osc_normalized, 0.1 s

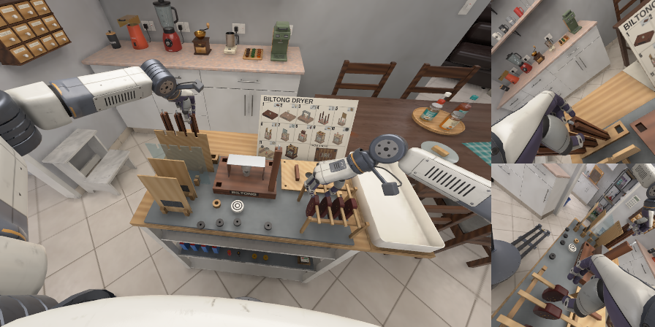R 458 -195 184, 0 0 -100, 0 100 0, 31, tips 15 23 124, 24 69 126, 7 68 125, -10 40 66, -21 39 59. L 702 283 265, 0 0 -100, -100 -1 0, 22, tips 15 -21 124, 15 -72 125, 6 -43 74, -10 -40 66, -21 -39 59. Base. Head 6 50. Camera 127 9 690, 64 7 -76, 11 -99 0

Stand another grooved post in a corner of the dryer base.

[0.000, 0.000, 0.000, 0.000, 0.000, 0.000, 0.47, 0.000, -0.006, 0.000, 0.000, 0.000, 0.000, 0.000, -0.014, 0.001, 0.000, 0.000, 0.000, 0.000, 0.000, 0.000, 0.000, -0.002, -0.005, 0.000, 0.000, 0.000, 0.56, 0.000, 0.000, 0.000, 0.000, 0.000, 0.000, 0.000, 0.000, 0.000, 0.000, 0.000, 0.000, 0.000, 0.000, 0.000, 0.000, 0.000, 0.000, 0.000, 0.000]
